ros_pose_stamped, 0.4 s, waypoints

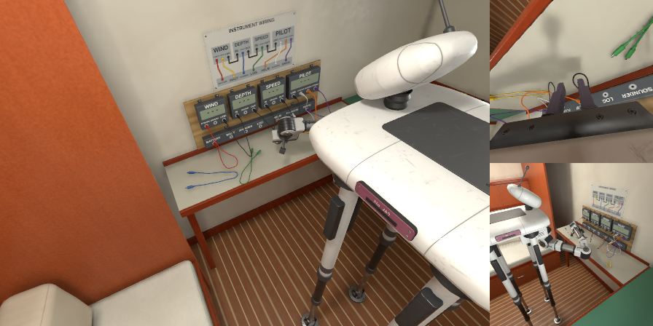R 680 9 896, 53 -24 -81, 40 92 0, 25. Base. Camera -185 524 1705, 69 -24 -68, -42 -90 -11
pose: {position: {x: 0.6796, y: 0.0087, z: 0.8957}, orientation: {x: 0.196, y: 0.932, z: -0.065, w: 0.298}}
gripper: {position: 0.0245}
base: {forward: 0.0000, left: 0.0000, turn_left: 0.000}

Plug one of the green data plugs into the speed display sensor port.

pose: {position: {x: 0.6737, y: 0.1240, z: 0.8826}, orientation: {x: 0.424, y: 0.865, z: -0.120, w: 0.239}}
base: {forward: 0.0001, left: 0.0000, turn_left: 0.000}
